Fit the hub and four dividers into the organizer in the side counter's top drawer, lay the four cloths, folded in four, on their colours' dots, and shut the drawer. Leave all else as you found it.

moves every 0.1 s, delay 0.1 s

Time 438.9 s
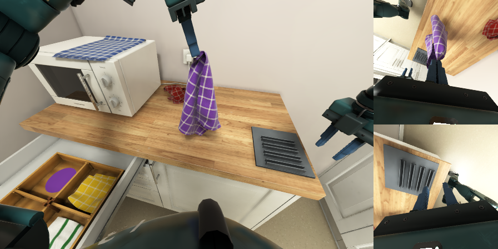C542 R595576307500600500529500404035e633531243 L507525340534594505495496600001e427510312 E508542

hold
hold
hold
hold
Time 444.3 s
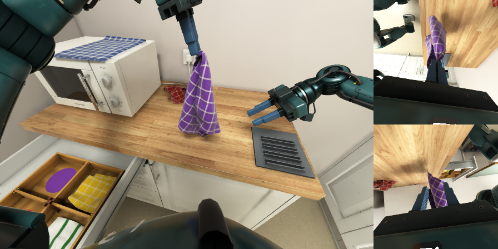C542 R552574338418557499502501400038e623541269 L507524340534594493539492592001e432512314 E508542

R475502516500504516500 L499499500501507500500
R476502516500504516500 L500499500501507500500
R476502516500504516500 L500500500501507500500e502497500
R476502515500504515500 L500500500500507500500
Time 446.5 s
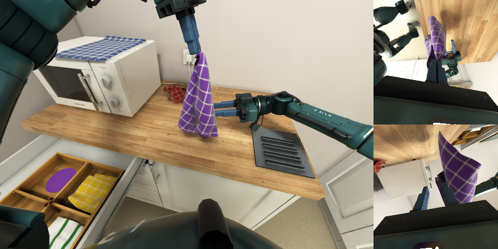C542 R523575352402517508492500400035e610557282 L507524340532594488557491582001e434511313 E508542

R478501500
R478503500
R478503500
R482503500
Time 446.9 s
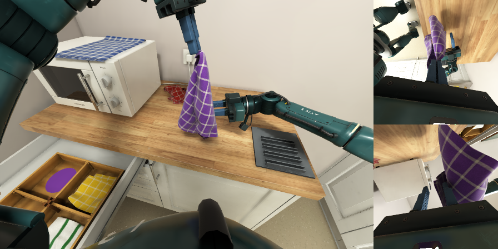C542 R513575352402517508492500400035e606558285 L507524340532594488557491582001e434511313 E508542

R488502499
R494501499
hold
hold
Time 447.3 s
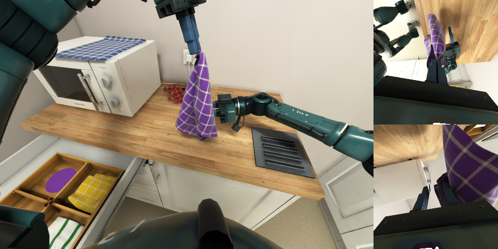C542 R509576352402517508492500400035e605559286 L507524340532594488557491582001e434511313 E508542

hold
hold
hold
hold
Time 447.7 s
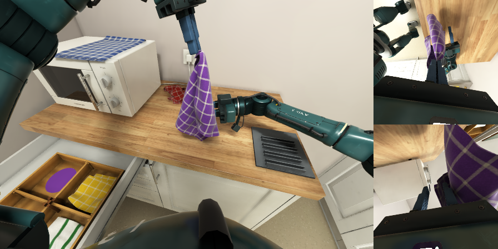C542 R509576352402517508492500400035e605559286 L507524340532594488557491582001e434511313 E508542

hold
hold
hold
hold
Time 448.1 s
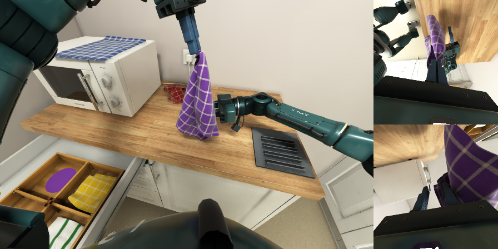C542 R509576352402517508492500400035e605559286 L507524340532594488557491582001e434511313 E508542

hold
hold
hold
hold
hold
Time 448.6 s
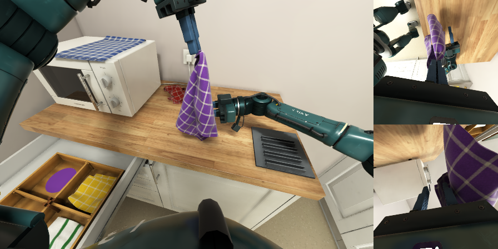C542 R509576352402517508492500400035e605559286 L507524340532594488557491582001e434511313 E508542

hold
hold
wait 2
R500500499500500500485e501497500
R500500498500500500465e501496501
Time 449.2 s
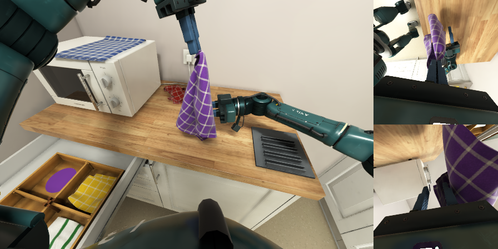C542 R509576352402517508492500400034e605559286 L507524340532594488557491582001e434511313 E508542

R500500498
hold
R500500499
hold
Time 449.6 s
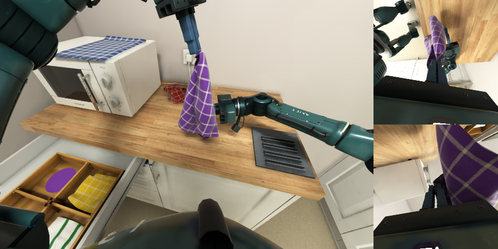C542 R509576351402517508492500400003e605558286 L507524340532594488557491582001e434511313 E508542

hold
hold
hold
hold
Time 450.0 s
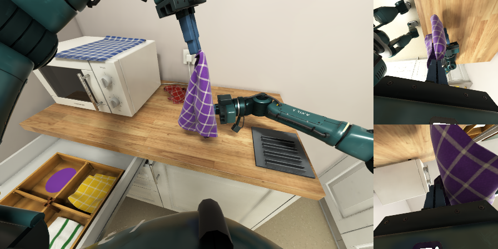C542 R509576351402517508492500400002e605558286 L507524340532594488557491582001e434511313 E508542

hold
hold
hold
hold
